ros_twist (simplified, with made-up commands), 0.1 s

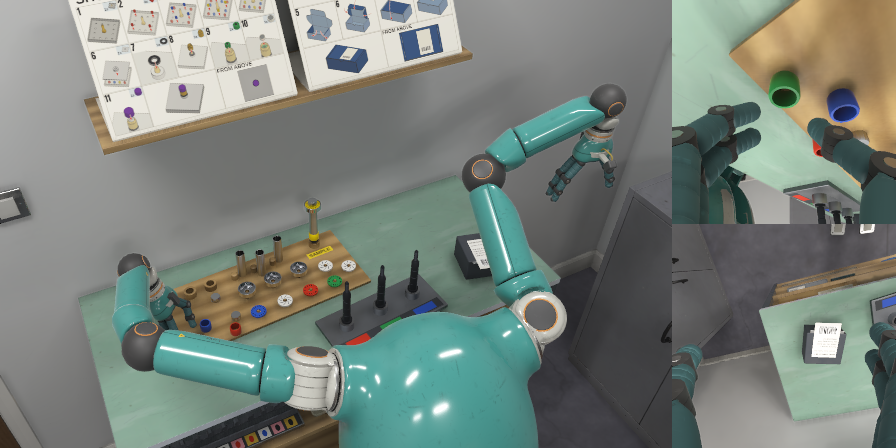R 341 -490 405, 0 0 -100, 0 100 0, 126, tips 0 -75 146, 12 74 147, -12 74 147. L 444 468 71, -16 -38 -91, 92 -39 0, 36, tips 0 27 146, 12 -26 146, -12 -26 146. Base. Camera -671 374 1376, 72 -19 -67, -26 -96 -1

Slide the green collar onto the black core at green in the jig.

right_twist: {linear: {x: 0.000, y: 0.000, z: 0.000}, angular: {x: 0.00, y: 0.00, z: 0.00}}
right_gripper: {position: 0.126}
right_thumb: {thumb_x: 0.000, thumb_y: 0.000, thumb_z: 0.000}
right_index: {index_x: 0.000, index_y: 0.000, index_z: 0.000}
right_middle: {middle_x: 0.000, middle_y: 0.000, middle_z: 0.000}
left_twist: {linear: {x: 0.000, y: 0.000, z: 0.000}, angular: {x: 0.00, y: 0.00, z: 0.00}}
left_gripper: {position: 0.037}
left_thumb: {thumb_x: 0.000, thumb_y: 0.000, thumb_z: 0.000}
left_index: {index_x: 0.000, index_y: 0.000, index_z: 0.000}
left_middle: {middle_x: 0.000, middle_y: 0.000, middle_z: 0.000}
cmd_vel: {linear: {x: 0.000, y: 0.000}, angular: {z: 0.00}}
